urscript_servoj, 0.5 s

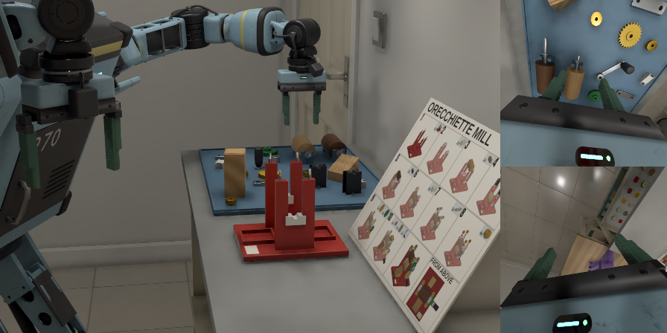R joints -10 105 58 115 -69 104 -112, 383 -401 254, 0 0 -100, 48 88 0, 110. L joints 143 77 -118 94 -83 89 -50, 461 517 125, 1 -1 -100, -90 -43 -1, 61. Torso joints 423. Base. Camera 907 -1251 543, -30 91 -28, 95 31 -1
servoj([-0.1822, 1.8359, 1.0192, 2.0157, -1.2041, 1.8141, -1.9579]) # right
rq_move(0) # right
servoj([2.5043, 1.3462, -2.0545, 1.6348, -1.4550, 1.5527, -0.8645]) # left
rq_move(114) # left
set_torso([0.423])
set_base([0.000, 0.000, 0.0000])

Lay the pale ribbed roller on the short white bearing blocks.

servoj([2.4301, 1.3950, -2.0549, 1.5173, -1.5122, 1.5095, -1.0235]) # left
set_base([0.000, 0.000, 0.0002])
